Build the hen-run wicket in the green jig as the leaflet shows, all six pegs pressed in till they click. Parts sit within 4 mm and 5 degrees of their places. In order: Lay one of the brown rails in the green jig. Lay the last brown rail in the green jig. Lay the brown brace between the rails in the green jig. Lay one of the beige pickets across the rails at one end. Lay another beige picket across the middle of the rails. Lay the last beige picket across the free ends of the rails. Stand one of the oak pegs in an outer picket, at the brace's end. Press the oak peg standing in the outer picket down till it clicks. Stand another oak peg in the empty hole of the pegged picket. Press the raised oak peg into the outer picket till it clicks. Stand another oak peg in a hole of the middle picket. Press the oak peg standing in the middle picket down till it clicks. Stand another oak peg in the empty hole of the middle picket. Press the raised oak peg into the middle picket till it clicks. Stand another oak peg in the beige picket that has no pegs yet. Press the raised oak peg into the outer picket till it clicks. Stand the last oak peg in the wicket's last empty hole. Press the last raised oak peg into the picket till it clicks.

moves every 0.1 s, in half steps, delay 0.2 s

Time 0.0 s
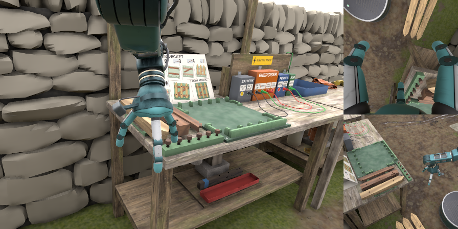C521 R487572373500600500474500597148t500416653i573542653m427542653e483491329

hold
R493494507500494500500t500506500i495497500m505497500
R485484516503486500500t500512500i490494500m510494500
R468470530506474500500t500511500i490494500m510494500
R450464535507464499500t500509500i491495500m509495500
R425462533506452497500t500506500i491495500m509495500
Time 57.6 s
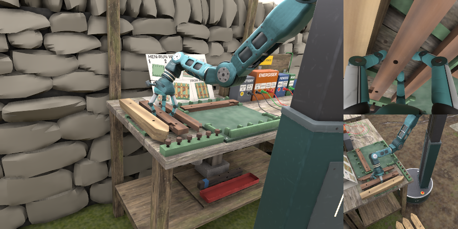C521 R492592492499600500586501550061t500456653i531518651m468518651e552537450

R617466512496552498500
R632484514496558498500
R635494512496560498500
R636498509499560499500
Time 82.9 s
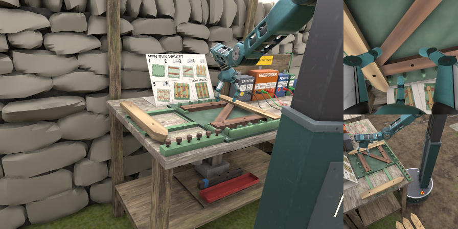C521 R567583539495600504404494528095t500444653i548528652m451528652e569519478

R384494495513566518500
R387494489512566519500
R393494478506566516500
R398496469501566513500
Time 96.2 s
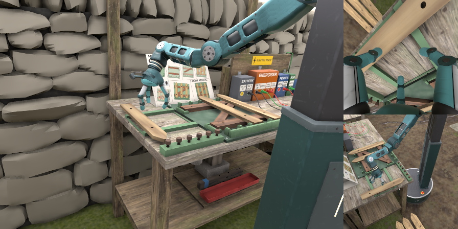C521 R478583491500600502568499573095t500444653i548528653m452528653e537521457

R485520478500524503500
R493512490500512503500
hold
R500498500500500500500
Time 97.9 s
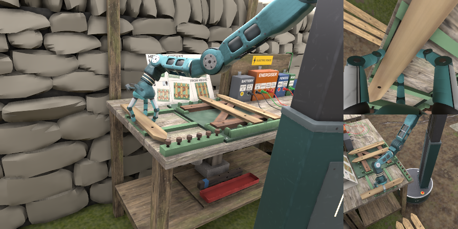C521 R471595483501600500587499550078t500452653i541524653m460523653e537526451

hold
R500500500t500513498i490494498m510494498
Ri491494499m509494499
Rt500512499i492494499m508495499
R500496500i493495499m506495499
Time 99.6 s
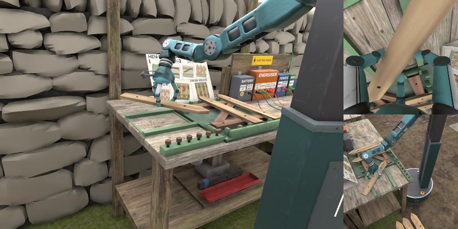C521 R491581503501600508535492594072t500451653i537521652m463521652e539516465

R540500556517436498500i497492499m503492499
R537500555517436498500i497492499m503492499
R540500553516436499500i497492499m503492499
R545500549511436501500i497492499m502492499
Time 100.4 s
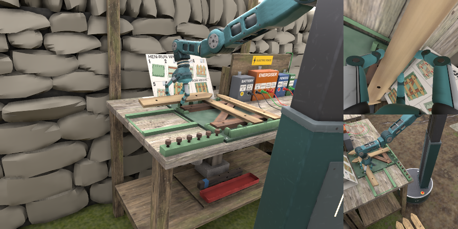C521 R510581526485596522444473578072t500451653i537521652m463521652e544510473

R566502510491436487500i497492499m502492499
R566504502492436483500i497492499m502492499
R567506496492438480500i497492499m502492499
R564508490494438478500i497492499m503492499
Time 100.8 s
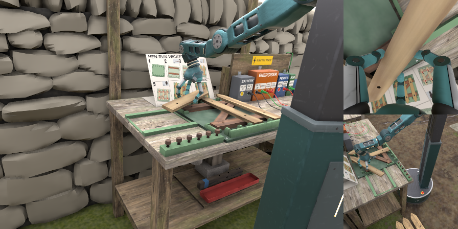C521 R523581529484598509414481547072t500451653i537521652m463521652e549510475

R556506481495436480500i497492499m503492499
R548508467498436483500i497492499m503492499
R531504445499436487500i497492499m502492499
R515502427502436493500i497492499m502492499
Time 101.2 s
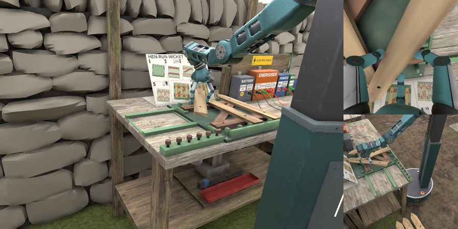C521 R534583527494600501401494510072t500451653i537521652m463521652e553519471

R505504417500442497500i497492499m502492499
R505510417500450500500i497492499m503492499
R504512434500464500500i497492499m503492499
R503514453500476500500i497492499m502492499
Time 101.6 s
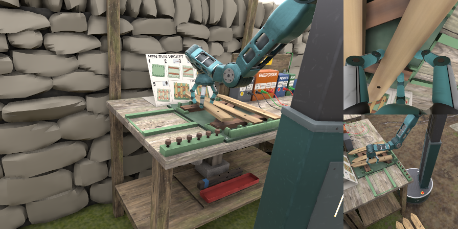C521 R539584512500600500407500463072t500451653i537521652m463521652e558538453

R500508479500488500500i497492499m502492499
R499504493i497492499m502492499
Ri497492499m502492499
Ri497492499m502492499
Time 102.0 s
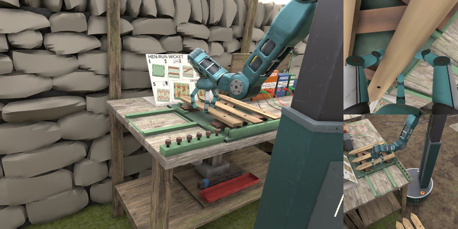C521 R540587503500600500414500449072t500451653i537521652m463521652e563545443

Ri497492499m502492499
Ri497492499m502492499
Ri497492499m502492499
Ri497492499m502492499
Ri497492499m502492499
R499500499i497492499m502492499
R499502499i497492499m502492499
R499506499i497492499m502492499
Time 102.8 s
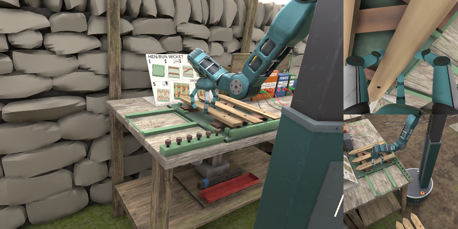C521 R540587503500600500414500449072t500451653i537521652m463521652e562545443

R499510499i497492499m502492499
R500512500i497492499m502492499
R501514499i497492499m502492499
R501512499i497492499m502492499
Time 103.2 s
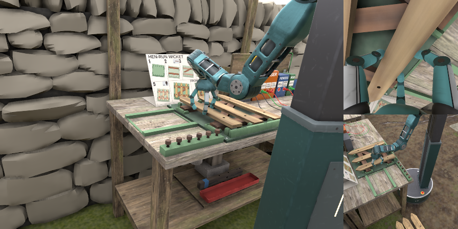C521 R539589503500600500414500449072t500451653i537521652m463521652e563545442

R500508500i497492499m502492499
Ri497492499m502492499
R500500500i497492499m502492499
Ri497492499m502492499
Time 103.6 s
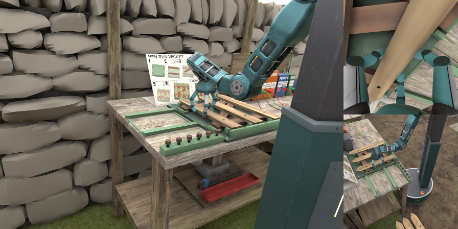C521 R539591503500600500414500449072t500451653i537521652m463521652e563545442

Ri497492499m502492499
Rt500510498i497494499m503495499
Rt500504500i499498500m501498500
Rt500499500i501500500m499500500
Rt500499500i501501500m499501500
Rt500499500i502501500m498501500
Rt500498500i502501500m498501500
Rt500495500i506503500m494503500
Rt500493500i511506500m490506500
Rt500497500i508505500m492505500
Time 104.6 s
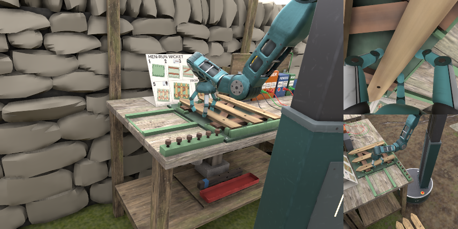C521 R539591503500600500414500449077t500448653i539522652m461522652e563545442

Rt500501500i504502500
Rm499501500
hold
R500498500500498500500
R500486497500494500500
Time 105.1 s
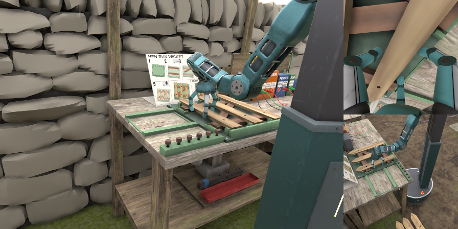C521 R539591503500600500414500449093t500445653i547527652m453527652e563545442

R503472492501488501500
R506466468500476500500
R507470442500466500500t500502500i498499500m502499500
R508482414500458500500t500508500i493496500m507496500
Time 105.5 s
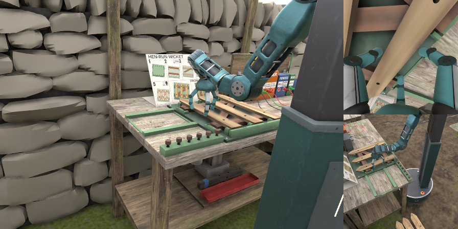C521 R540587502499600500417499444093t500445653i547527652m453527652e563546441

R509494394500456500500t500512500i490494500m511494500
R512502386499454499500t500512500i490494500m510494500
R512504386499452499500t500512500i490494500m510494500
R513502387499452499500t500512500i490494500m510494500
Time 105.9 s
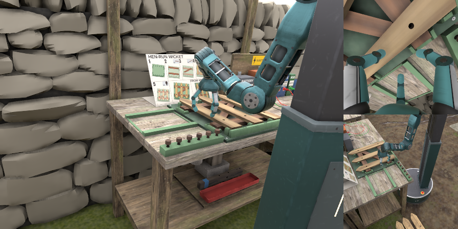C521 R541584484499600501437500422075t500455653i540523652m460523652e570552428

R515500389500452500500t500513500i490494500m510494500
R516500399499456501500t500513500i490494500m510494500
R517500414497462500500t500506500i491495500m509495500
R513498437497472500500t500504500i495497500m504498500
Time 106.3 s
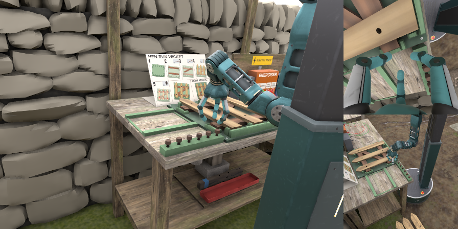C521 R544584461500600501467501406046t500470653i528516653m472516652e585555411

R508498458499480501500i499499500
R502500479499490501500t500506498i496497498m504498498
Rt500501500i498499500m501499500
R499500499t500502499i497498499m502499499
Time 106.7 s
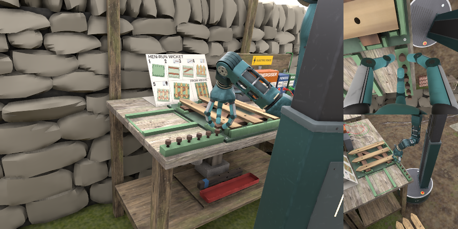C521 R546584449500600501485500401033t500476653i522513653m478513652e597554405

Rt500498501i500500501m500500501
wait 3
R500506503
R498514504
R499524501
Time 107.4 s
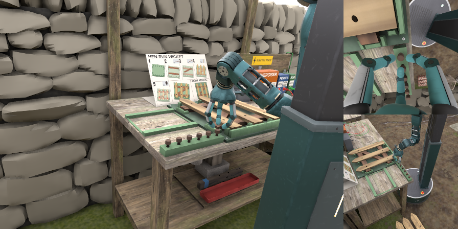C521 R546584448500600500485500401030t500477653i520512653m479512652e598554405

R500528500t500504500i497498500m502499500
R500524500t500509500i492496500m507496500
R500518500t500511500i490494500m510494500
R500510500t500504498i495497498m505497498
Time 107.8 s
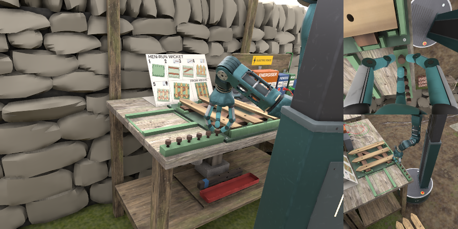C521 R546588448500600500485500401029t500478653i519511653m480512652e599554404

Rt500507496i491495495m509495495
Rt500511494i486492491m514492491
Rt500510495
hold
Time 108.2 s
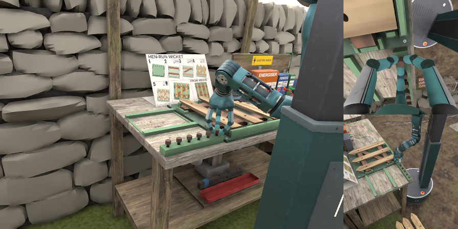C521 R546590448500600500485500401015t500485652i514508652m485509652e600554404

Rm513492493
R500496500t500509496
R500482500
R500464503
R503444521
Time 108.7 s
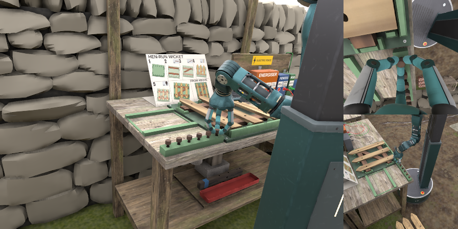C521 R546590448500600500485500401014t500486652i513508652m485508652e600554404

R507434543501502499500
R512436576501504499500
R518448600501506499500
R524466619
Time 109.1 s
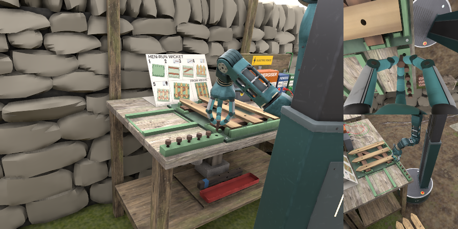C521 R547580453500600500485500401014t500486652i513508652m485508652e594554406

R530484624501504499500
R534498626499504499500
R534506623
R537508623501502499500
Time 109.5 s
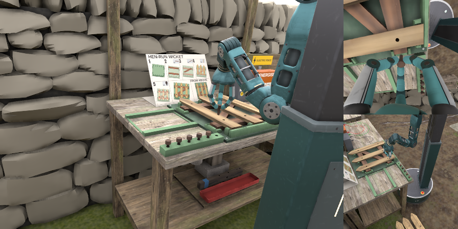C521 R551572475500600500481500402014t500486652i513508652m485508652e581555416

R538510622
R538510622
R540510621500500500500
R543508621
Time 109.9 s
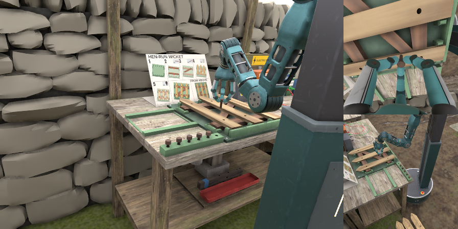C521 R559574500501600499480500402014t500486652i513508652m485508652e577552432

R543508621
R544508619
R546508618501498501500
R549508618
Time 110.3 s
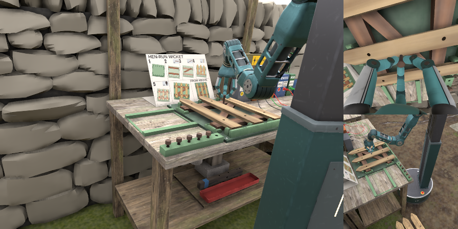C521 R567575522501600499480499402014t500486652i513508652m485508652e577545450

R549506615503498500500
R545508603503496500500
R537508585
R528508561
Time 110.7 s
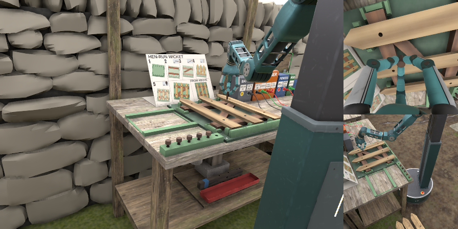C521 R579576549500600498481498402014t500486652i513508652m485508652e581532468

R520506539
R506506519503498500500
R501504507
hold
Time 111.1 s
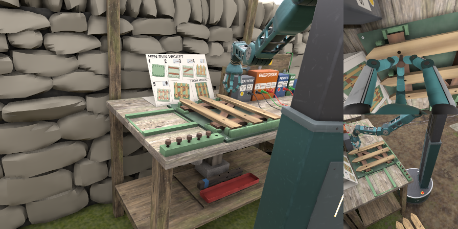C521 R586577562500600499482499402014t500486652i513508652m485508652e585519480

hold
hold
hold
hold
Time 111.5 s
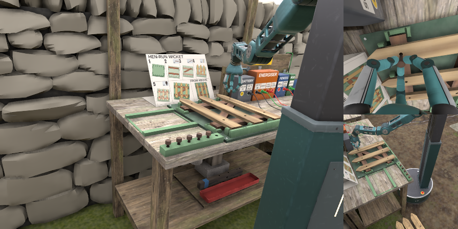C521 R586578564500600500483500401014t500486652i513508652m485508652e585518480

R497502500
R499506501
R499516501
R500522500
R500526500
R500524500
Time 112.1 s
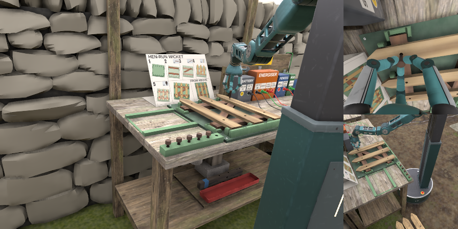C521 R586579564500600500483500401014t500486652i513508652m485508652e585518481

R499522499
R499522499t500507497i490494495m510494495
R500520497t500502499i497498499m504498499
Rt500499500i501500500m499500500
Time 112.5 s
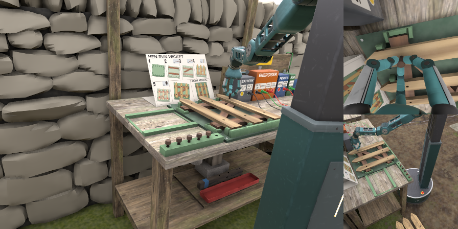C521 R586583564500600500483500401014t500486652i513508652m485508652e585517481

Rt500499500i501501500m499501500
Rt500498500i502501500m499501500
Rt500498500i502501500m498501500
Rt500497500i503501500m497502500
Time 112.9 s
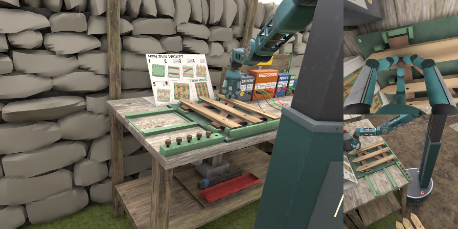C521 R586585564500600500483500401017t500484652i514508652m484509652e585517481

Rm498501500
Rt500498500m500500499
Rt500498500i501501500m501500500
hold
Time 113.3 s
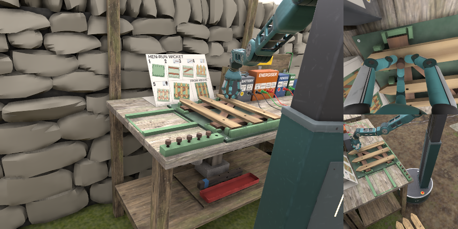C521 R586586564500600500483500401023t500481652i517510652m481511652e585517481

hold
R501484501t500499500m499500500
R501470501501500501500t500502500i498499500m502499500
R501468501t500504500i496498500m504498500
R500480500
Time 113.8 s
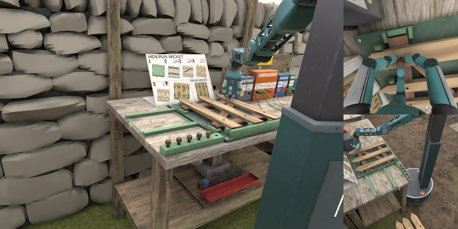C521 R586584564500600500483500401025t500479652i518510652m482510652e585517481

R499488501t500504500i496498500m504498500
Rt500508497i490494495m510494495
Rt500501500i499499500m501499500
Rt500505498i493496497m507496497
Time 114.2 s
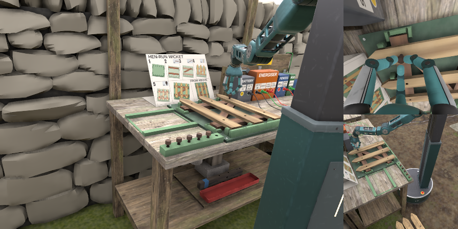C521 R586580564500600500483500401015t500484652i514508652m486508652e585518481

Rt500514492i482490488m518490488
Rt500502502i500500502m500500502
Ri502501504m498501504
Rt500499503
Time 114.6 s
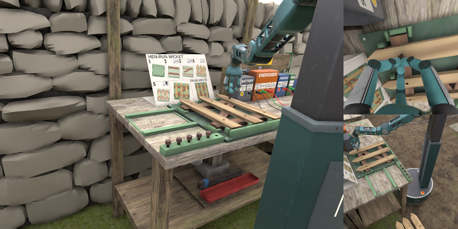C521 R586580564500600500483500401000t500491649i506504649m494504649e585518481

Rt500504501i497499501m503498501
Rt500506500i496498500m504497500
Rt500505498i494497497m506497497
Rt500512493i485492491m515492491
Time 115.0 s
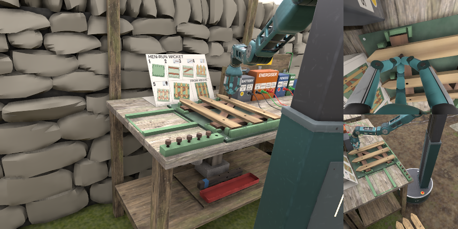C521 R586580564500600500483500401001t500491653i508504653m492504653e585518481

R500508500t500505497i493496496m507496496
R500516497i494497497m506497497
R500524497
R499534496
R499542499
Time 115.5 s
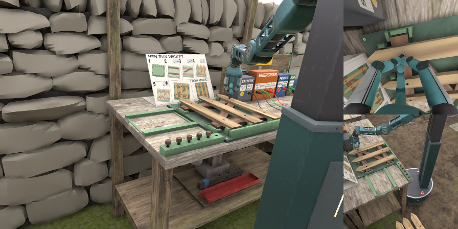C521 R586580564500600501483501401000t500493653i506504653m494504653e585518481

R499550496i495497498m505497498
R499538499
R499530496t500504498
hold
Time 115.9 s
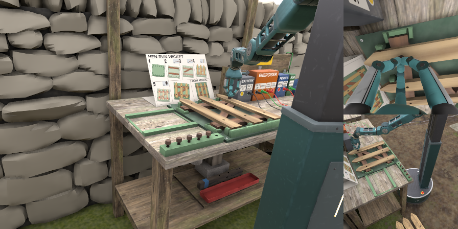C521 R586584564500600501483501401000t500492653i506504652m494504652e585516482

Rm504498498
Ri496498498
R497528494t500504498
R497512494t500499498i501501499m499501499
R493496490t500490500i509505501m490506501
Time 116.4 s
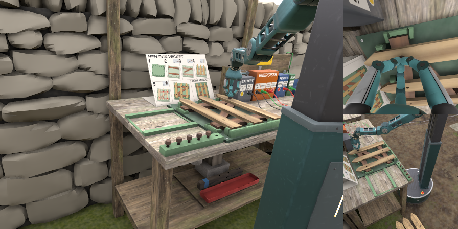C521 R586584564500600502483502401000t500492653i506504652m494504652e585516482

R475486466497500500500t500484500i515509501m485509501
R452480438499500499500i514508501m486508501
R438486405i508505500m492505500
R434494389m497502500
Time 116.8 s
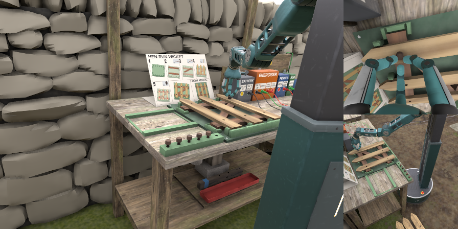C521 R583583560500600500483500401022t500480653i516509652m484509652e584522478

R436502382
R440504381497498500500i499500500
R443504379t500501500m501500500
R445504377499496501500
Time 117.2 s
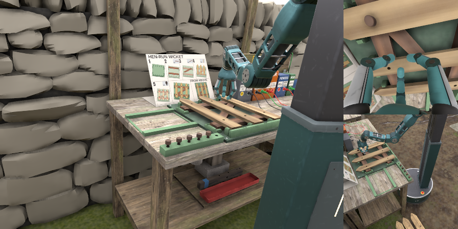C521 R570581538500600501483501401033t500476653i522512652m479512652e578538460

R446502376500496500500m501499500
R449500376
R449500376497496500500
R452500376497494500500
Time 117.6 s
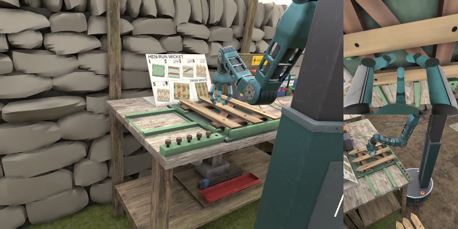C521 R559582513500600501485501401031t500477653i521512652m479512652e576549440

R453498375497494500500
R455498373499494501500
R457498374499492501500
R462500372499492501500
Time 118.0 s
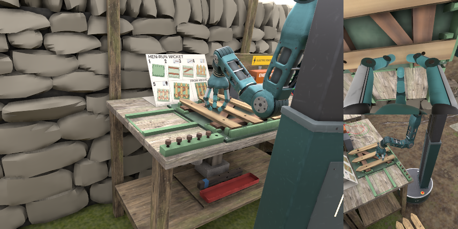C521 R549581488501600501489501401030t500477652i521512652m480512652e579554423

R465502372497492500500
R466504374497490500500
R470508387499490501500
R476514406499490501500
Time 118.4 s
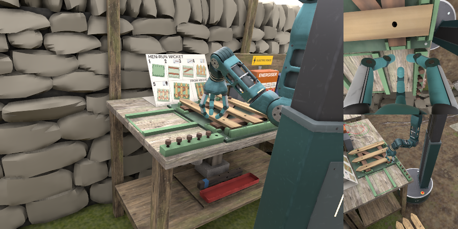C521 R541581462500600501495501400030t500477652i521512652m480512652e586555410

R482516430
R489514453497496500500
R494510476
R498504491
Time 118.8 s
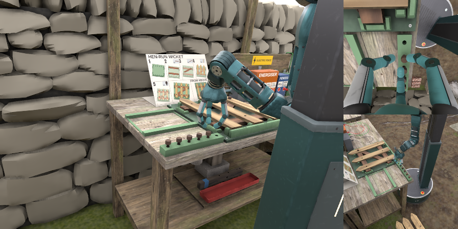C521 R537583446500600502500502400030t500477652i521512652m480512652e593555408

hold
hold
hold
R499506501
R499514501499498501500
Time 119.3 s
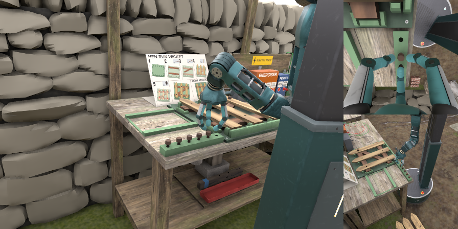C521 R537584442500600500501500400030t500477652i521512652m480512652e594555408

R500524500
R500528500t500503500i498499500m502499500
R500524500t500508500i493496500m507496500
R500516500t500511500i490494500m510494500
